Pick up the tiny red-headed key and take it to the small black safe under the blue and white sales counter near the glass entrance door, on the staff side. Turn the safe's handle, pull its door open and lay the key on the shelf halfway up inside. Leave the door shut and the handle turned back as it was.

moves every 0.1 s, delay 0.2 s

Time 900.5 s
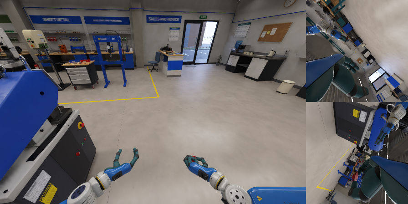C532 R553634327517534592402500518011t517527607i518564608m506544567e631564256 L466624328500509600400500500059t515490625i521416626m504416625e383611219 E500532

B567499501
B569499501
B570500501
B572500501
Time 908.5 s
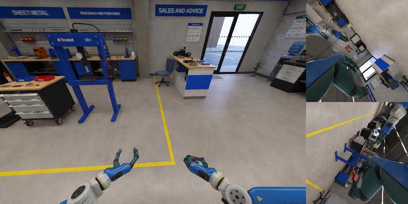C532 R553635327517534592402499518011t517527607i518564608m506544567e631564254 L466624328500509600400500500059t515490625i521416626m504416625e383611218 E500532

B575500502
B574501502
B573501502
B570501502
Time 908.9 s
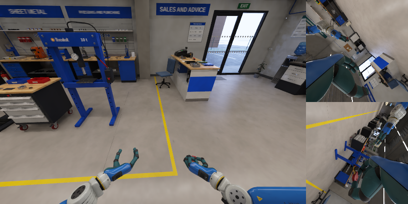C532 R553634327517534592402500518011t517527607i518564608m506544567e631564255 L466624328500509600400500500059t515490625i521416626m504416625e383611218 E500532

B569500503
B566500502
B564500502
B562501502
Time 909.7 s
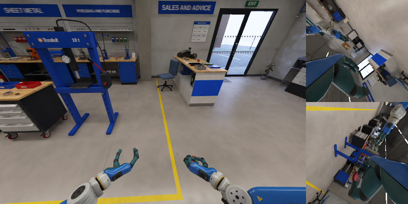C532 R553634327517534592402499518011t517527607i518564608m506544567e631564258 L466624328500509600400500500059t515490625i521416626m504416625e383611222 E500532

B547501501
B544500502
B539500502
B536500501
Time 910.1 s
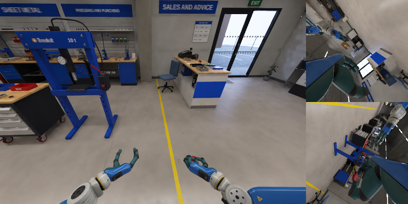C532 R553634327517534592402499518011t517527607i518564608m506544567e631564256 L466624328500509600400500500059t515490625i521416626m504416625e383611220 E500532

B532501501
B529500501
B524500501
B520500500
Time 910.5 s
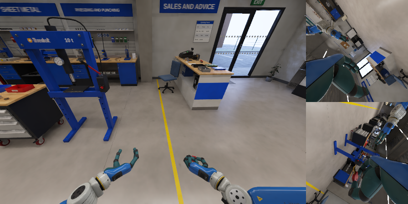C532 R553634327517534592402499518011t517527607i518564608m506544567e631564257 L466624328500509600400500500059t515490625i521416626m504416625e383611220 E500532

B516500500
B512500500
B508500500
B504500500
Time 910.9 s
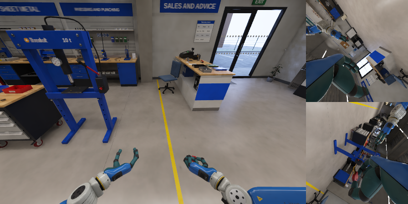C532 R553634327517534592402500518011t517527607i518564608m506544567e631564258 L466624328500509600400500500059t515490625i521416626m504416625e383611221 E500532

B503500500
B505501500
B509501499
B513501498
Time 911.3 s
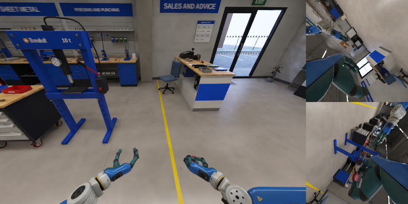C532 R553634327517534593402500518011t517527607i518564608m506544567e631564259 L466624328500509600400500500059t515490625i521416626m504416625e383611222 E500532

B517502497
B522503497
B527503496
B531503495
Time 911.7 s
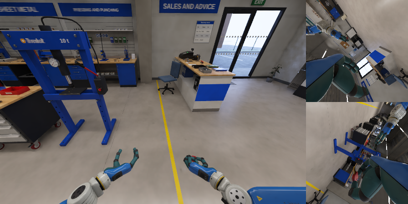C532 R553634328517534592402499518011t517527607i518564608m506544567e631564258 L466624328500509600400500500059t515490625i521416626m504416625e383611221 E500532

B534504495
B539504495
B543505494
B546505493
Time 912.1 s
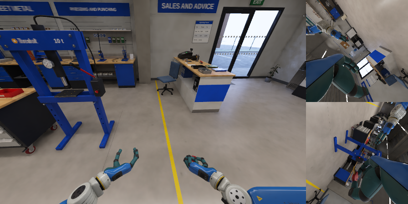C532 R553634328517534593402499518011t517527607i518564608m506544567e631564257 L466624328500509600400500500059t515490625i521416626m504416625e383611220 E500532

B549506493
B553506492
B557506492
B560506491
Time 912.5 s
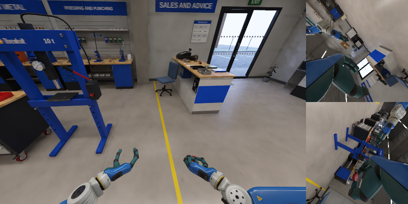C532 R553634328517534593402499518011t517527607i518564608m506544567e631564257 L466624328500509600400500500059t515490625i521416626m504416625e384611220 E500532

B562506491
B564507491
B567507490
B570508490
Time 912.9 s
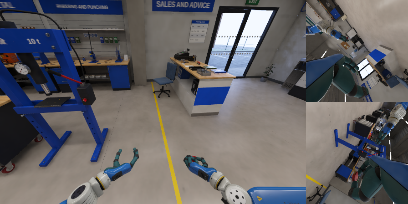C532 R553634327517534592402500518011t517527607i518564608m506544567e631564256 L466624328500509600400500500059t515490625i521416626m504416625e384611219 E500532

B571508490
B572508489
B575507489
B576507489
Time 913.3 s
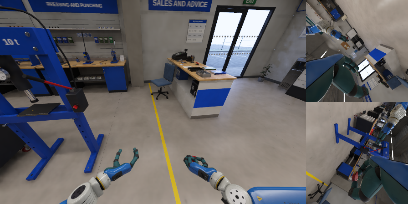C532 R553634327517534592402500518011t517527607i518564608m506544567e631564255 L466624328500509600400500500059t515490625i521416626m504416625e384611218 E500532

B577508489
B578509489
B577508489
B579508488
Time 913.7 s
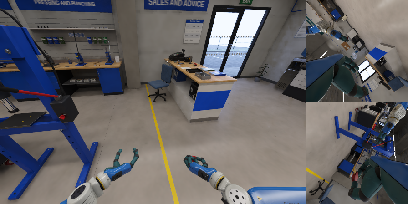C532 R553634327517534592402499518011t517527607i518564608m506544567e631564255 L466624328500509600400500500059t515490625i521416626m504416625e384611218 E500532

B578508488
B577508489
B577508489
B576508489
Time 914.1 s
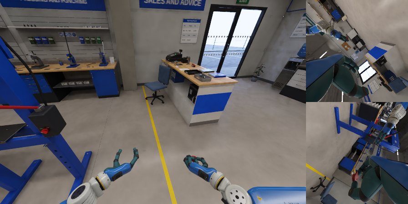C532 R553634327517534592402500518011t517527607i518564608m506544567e631564259 L466624328500509600400500500059t515490625i521416626m504416625e383611222 E500532

B575508489
B573508489
B572508489
B571507490
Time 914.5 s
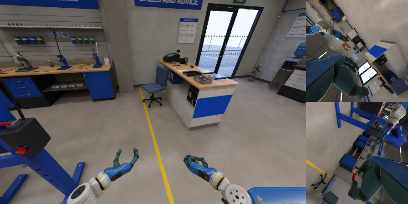C532 R553634327517534592402500518011t517527607i518564608m506544567e631564255 L466624328500509600400500500059t515490625i521416626m504416625e384611218 E500532

B570507490
B566507491
B564507491
B561507491
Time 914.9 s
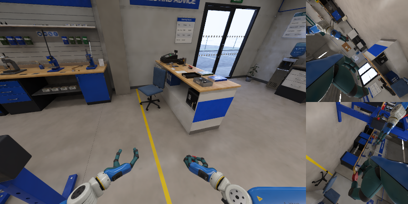C532 R553634327517534592402500518011t517527607i518564608m506544567e631564258 L466624328500509600400500500059t515490625i521416626m504416625e384611222 E500532

B558506491
B554506492
B552505493
B548505493
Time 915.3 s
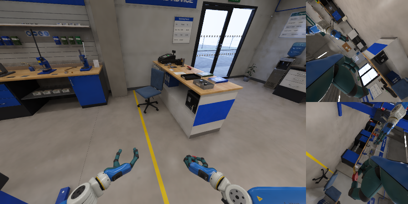C532 R553634327517534592402500518011t517527607i518564608m506544567e631564256 L466624328500509600400500500059t515490625i521416626m504416625e384611218 E500532

B545505493
B541505494
B537504495
B534504495
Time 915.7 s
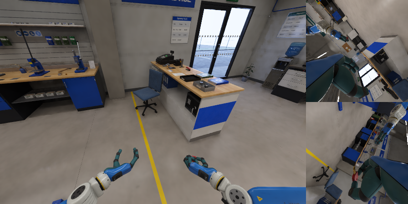C532 R553635327517534592402500518011t517527607i518564608m506544567e631564256 L466624328500509600400500500059t515490625i521416626m504416625e383611219 E500532

B529503495
B525503496
B521502497
B517502498
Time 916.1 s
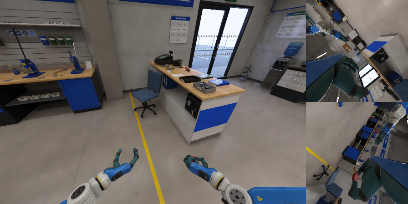C532 R553634327517534592402500518011t517527607i518564608m506544567e631564257 L466624327500509600400500500059t515490625i521416626m504416625e384611220 E500532

B512501499
B507501499
hold
hold
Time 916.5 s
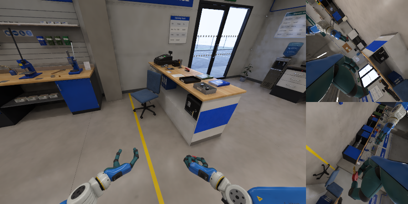C532 R553634327517534592402500518011t517527607i518564608m506544567e631564258 L466624327500509600400500500059t515490625i521416626m504416625e383611221 E500532

hold
hold
hold
hold
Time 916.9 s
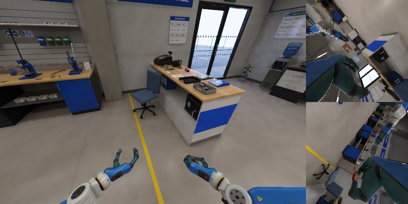C532 R553634327517534593402500518011t517527607i518564608m506544567e631564259 L466624328500509600400500500059t515490625i521416626m504416625e383611222 E500532

hold
hold
hold
hold
hold
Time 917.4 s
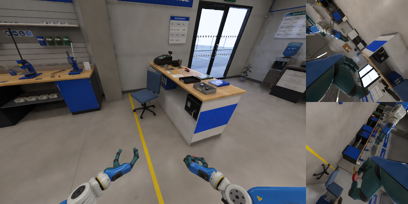C532 R553634327517534592402500518011t517527607i518564608m506544567e631564259 L466624328500509600400500500059t515490625i521416626m504416625e383611222 E500532

hold
hold
hold
hold
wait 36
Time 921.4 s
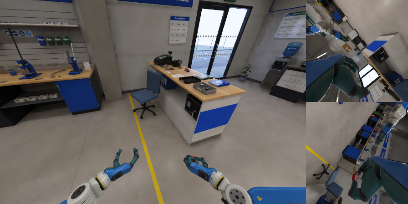C532 R553634327517534592402500518011t517527607i518564608m506544567e631564259 L466624328500509600400500500059t515490625i521416626m504416625e383611222 E500532

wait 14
R500500499 L500500499
R500502499e500504500 L500503499e500504500
R500506499e500508500 L500506499e500508500
R499510499e500511500 L499510499e499511500
R499513499e500515500 L499513499e499514500
R500516499e500518500 L499517499e499518501
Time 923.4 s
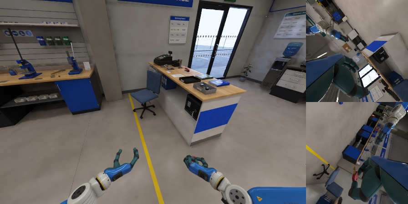C532 R553635327517534592402500518011t517527607i518564608m506544567e631564259 L466625328500509600400500500059t515490625i521416626m504416625e383611222 E500532

R500520499e500521500 L500520499e500522501
R500523499e500524501 L500523499e501524499
R500526499e499527501 L500526499e503525498
R500525499e499526501 L500525499e502524498
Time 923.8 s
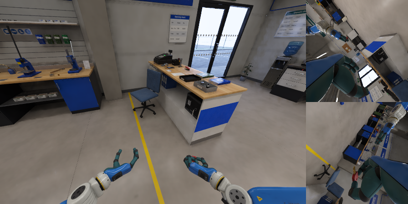C532 R553635327517534592402500518011t517527607i518564608m506544567e631566259 L466625328500509600400500500059t515490625i521416626m504416625e383612222 E500532

R499523499e500524501 L500523499e501523499
R499521499e500522500 L499521499e500522500
R500520499e500522500 L499520499e500522500
R500520499e500522500 L500520499e500522500
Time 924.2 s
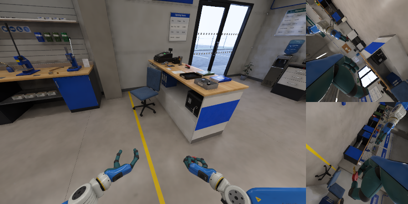C532 R553636327517534592402500518011t517527607i518564608m506544567e631566259 L466626328500509600400500500059t515490625i521416626m504416625e384612221 E500532

R500521499e500522500 L500521499e500522500
R500520499e500522500 L500521499e499522501
R499521499e500522500 L500521499e499522501
R499520499e500522500 L500520499e499522501
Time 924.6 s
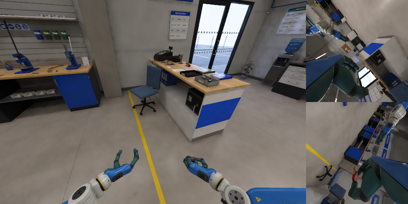C532 R553636327517534592402500518011t517527607i518564608m506544567e631567259 L466626328500509600400500500059t515490625i521416626m504416625e384613221 E500532

R500521499e500523500 L499521499e500522500
R500521499e500522500 L499521499e500522500
R500520499e500522500 L499520499e500522500
R500521499e500522500 L500521499e500522500
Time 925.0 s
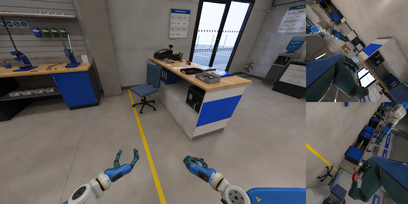C532 R553636327517534592402500518011t517527607i518564608m506544567e631566259 L466626328500509600400500500059t515490625i521416626m504416625e384612221 E500532

R500521499e500523500 L500522499e500522500
R499520499e500522500 L500521499e500522501
R499521500e500523501 L500521500e500523500
R500521500e500522501 L500521500e500523500
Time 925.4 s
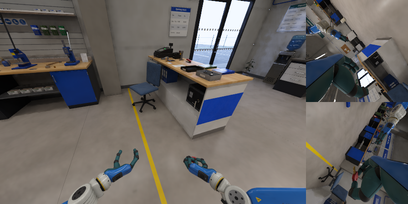C532 R553636327517534592402500518011t517527607i518564608m506544567e631566259 L466626328500509600400500500059t515490625i521416626m504416625e384612221 E500532

R500521499e500522500 L500521499e500522501
R500519499e500521500 L500519499e499521501
R500521499e500523500 L499521499e500522500
R500520499e500522500 L499520499e499522500
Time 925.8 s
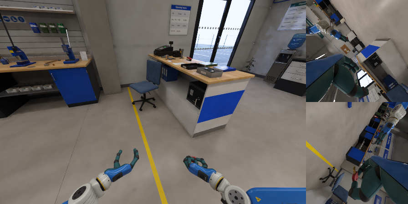C532 R553636327517534592402500518011t517527607i518564608m506544567e631567259 L466626328500509600400500500059t515490625i521416626m504416625e384613221 E500532

R500523499e500524500 L500523499e500523500
R500521500e500523500 L500521499e500522501
R499521500e500522500 L500521500e500522500
R499520499e500522500 L499520499e500522500
